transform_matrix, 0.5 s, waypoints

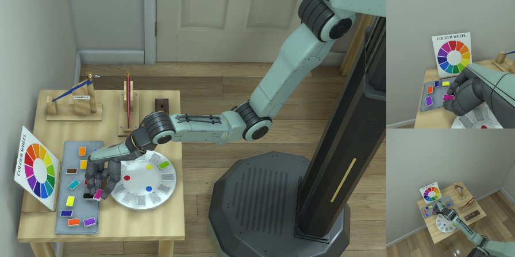R 599 414 59, 9 61 -79, 97 -24 -7, 5, tips 20 38 149, 21 72 151, 8 53 83, -14 50 74. Camera 279 1141 1460, 6 -58 -81, -98 -18 6
matrix: 0.233 0.968 0.089 0.599 0.759 -0.239 0.605 0.414 0.608 -0.073 -0.791 0.059; gripper: 0.005; thumb: 0.020 0.038 0.149; index: 0.021 0.072 0.151; middle: 0.008 0.053 0.083; ring: -0.014 0.050 0.074

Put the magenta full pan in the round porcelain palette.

matrix: 0.507 0.829 0.237 0.570 0.645 -0.547 0.534 0.386 0.572 -0.118 -0.812 0.058; gripper: 0.000; thumb: 0.020 0.043 0.148; index: 0.022 0.068 0.150; middle: 0.008 0.052 0.083; ring: -0.014 0.049 0.074
